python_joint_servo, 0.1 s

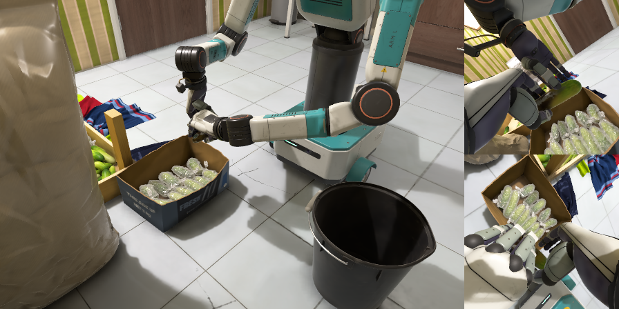R joints 22 26 -17 115 29 -109 106, 425 -172 319, -23 61 -76, 6 -77 -64, 50, tips 15 15 122, 21 80 123, 4 81 123, -12 80 120, -28 81 107. L joints 54 18 -68 80 103 -35 -77, 467 -162 313, -8 -52 -85, -3 85 -52, 24, tips 14 -23 122, 22 -63 123, 4 -61 122, -13 -59 119, -28 -59 108. Torso joints 23. Camera 1021 514 883, -57 -56 -60, -70 71 0
right.servo_j([0.391, 0.449, -0.300, 2.006, 0.506, -1.895, 1.847])
right.gripper.move(0.050)
right.move_thumb(0.015, 0.015, 0.122)
right.move_index(0.021, 0.080, 0.123)
right.move_middle(0.004, 0.081, 0.123)
right.move_ring(-0.012, 0.080, 0.120)
right.move_little(-0.028, 0.081, 0.107)
left.servo_j([0.936, 0.308, -1.189, 1.395, 1.806, -0.605, -1.340])
left.gripper.move(0.024)
left.move_thumb(0.014, -0.023, 0.122)
left.move_index(0.022, -0.063, 0.123)
left.move_middle(0.004, -0.061, 0.122)
left.move_ring(-0.013, -0.059, 0.119)
left.move_little(-0.028, -0.059, 0.108)
torso.move(0.023)

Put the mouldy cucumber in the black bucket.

right.servo_j([0.393, 0.458, -0.305, 2.010, 0.515, -1.893, 1.855])
right.move_thumb(0.015, 0.014, 0.121)
right.move_little(-0.028, 0.082, 0.106)
left.servo_j([0.935, 0.309, -1.189, 1.397, 1.805, -0.604, -1.339])
left.gripper.move(0.009)
left.move_thumb(0.018, -0.054, 0.110)
left.move_index(0.020, -0.046, 0.118)
left.move_middle(0.005, -0.055, 0.119)
left.move_ring(-0.012, -0.056, 0.118)
